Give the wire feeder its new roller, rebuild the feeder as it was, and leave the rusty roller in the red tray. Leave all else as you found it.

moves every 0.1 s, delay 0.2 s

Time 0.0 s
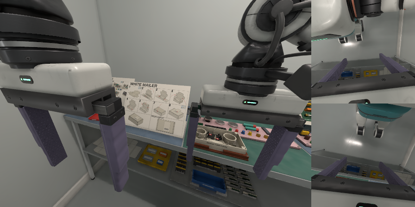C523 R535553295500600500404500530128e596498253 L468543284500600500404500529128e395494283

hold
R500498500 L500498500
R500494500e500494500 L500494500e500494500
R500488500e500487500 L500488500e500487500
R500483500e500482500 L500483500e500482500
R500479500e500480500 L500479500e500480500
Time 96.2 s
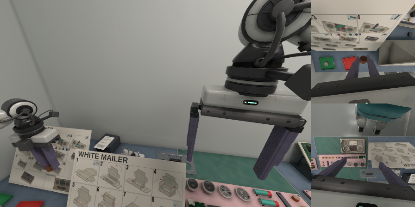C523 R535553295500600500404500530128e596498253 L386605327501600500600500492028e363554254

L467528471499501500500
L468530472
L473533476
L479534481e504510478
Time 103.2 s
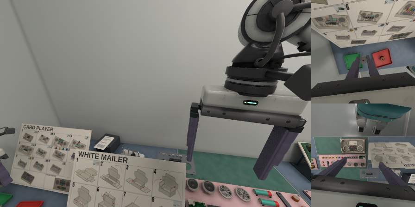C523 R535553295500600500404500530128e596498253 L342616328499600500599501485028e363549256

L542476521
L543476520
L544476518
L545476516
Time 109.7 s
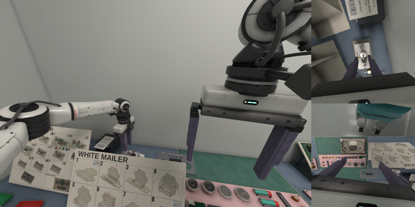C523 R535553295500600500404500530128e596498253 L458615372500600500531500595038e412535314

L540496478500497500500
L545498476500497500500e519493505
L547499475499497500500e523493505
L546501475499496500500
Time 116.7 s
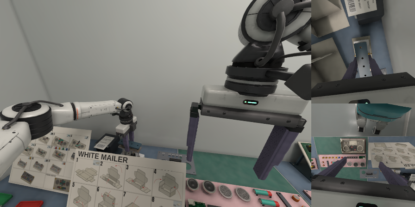C523 R535553295500600500404500530128e596498253 L460617372500600500532500595039e413536314

L500505500
L500504500
L500504500e501498500
L500504500
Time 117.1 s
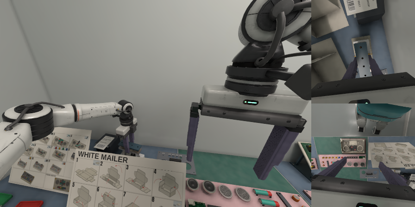C523 R535553295500600500404500530128e596498253 L460619372500600500533500594039e413537315

L500503500
L500504500
L500506500
L500508500
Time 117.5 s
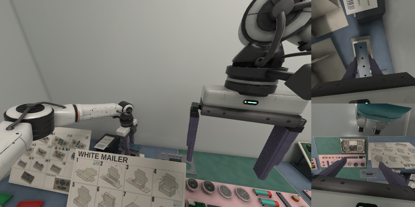C523 R535553295500600500404500530128e596498253 L460620372499600501533500594039e414537315

L500510500
L500511500
L500504500
L500503500500500500500
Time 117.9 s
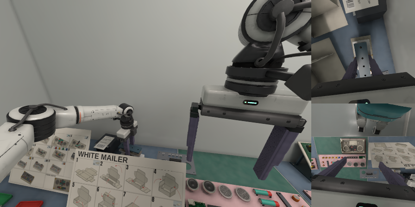C523 R535553295500600500404500530128e596498253 L460624371500600500533500594039e414538315

L500504500
L500504500
L500504500
L500504500
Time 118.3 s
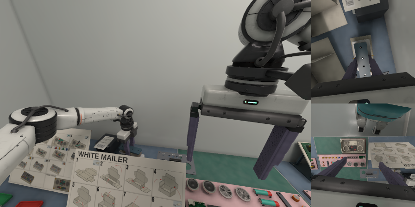C523 R535553295500600500404500530128e596498253 L460626372500600500533500594039e414540315

L500504500
L500505500500500500517
hold
hold
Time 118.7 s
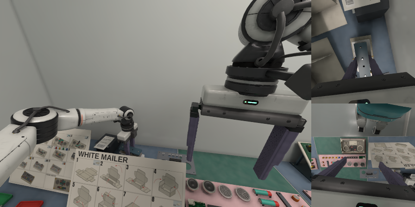C523 R535553295500600500404500530128e596498253 L460628372499600500533500595039e415541316

hold
hold
hold
hold
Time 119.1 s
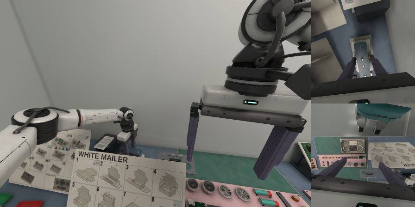C523 R535553295500600500404500530128e596498253 L460628372500600500533500594056e415541316

hold
hold
hold
L500501500
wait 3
L500491499
L500480499
L500472500500503500500
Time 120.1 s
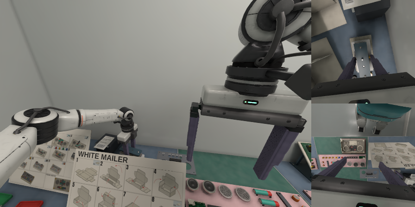C523 R535553295500600500404500530128e596498253 L460627372500600500533500594056e414540315

L501469499500507500483
L505474495500507500500
L511483488500507500500
L520491478500509500500
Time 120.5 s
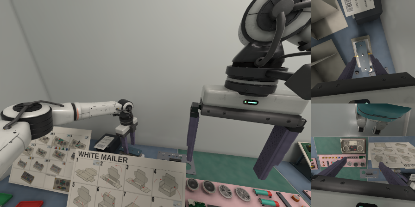C523 R535553295500600500404500530128e596498253 L461615371500600500540500592056e413535314

L529496470499511500500
L533501466499512500500
L534506464500512500500
L531517467500512499500e511501504
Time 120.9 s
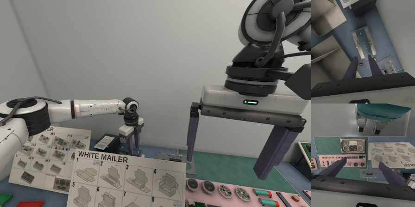C523 R535553295500600500404500530128e596498253 L472613359499600500554500584039e413533314

L526528472499512499500
L518537480499512500500
L510539489500511500500
L505531495500508500500
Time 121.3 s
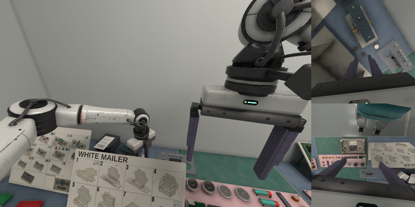C523 R535553295500600500404500530128e596498253 L484624346500600500569500573039e418536316

L501520499500505499500
L500510500
hold
L500500500500500500500
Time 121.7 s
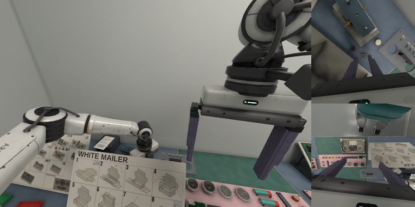C523 R535553295500600500404500530128e596498253 L485634345500600500575500566039e420541317

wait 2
L500506500
L501513500
L500519500
L500520500
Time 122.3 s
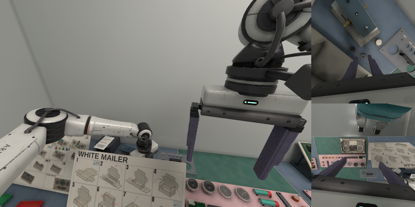C523 R535553295500600500404500530128e596498253 L485637345500600500575500567039e421542317

L500517500
L500511501500500500460
L500506500
hold
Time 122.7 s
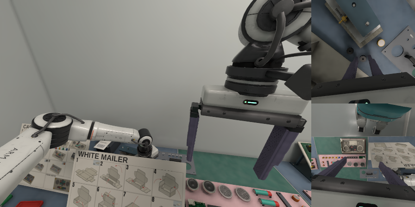C523 R535553295500600500404500530128e596498253 L485644345500600500575500567039e422546318

hold
hold
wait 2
L500489500
L500477500500497500500
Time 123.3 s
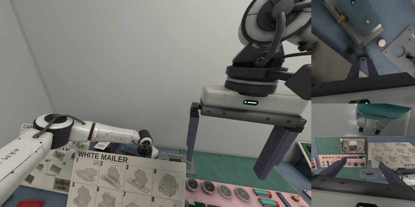C523 R535553295500600500404500530128e596498253 L485644345500600500575500566024e422546318

L499464501500486500500
L499454501500475500500e494476498
L499448503499470500500e495472497
L497448505499468500500
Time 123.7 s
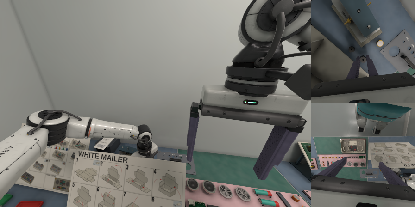C523 R535553295500600500404500530128e596498253 L485632345500600501564499577024e419539317

L494449510499467500500
L491452516499468501500
L486463524500470501500
L483476531500472500500
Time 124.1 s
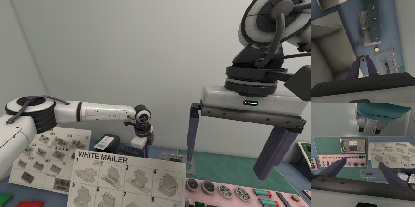C523 R535553295500600500404500530128e596498253 L483610349500600500520500598024e417528315

L481491536500473500500
L481502535500475500500
L487510523501481501500
L494512512501488501500
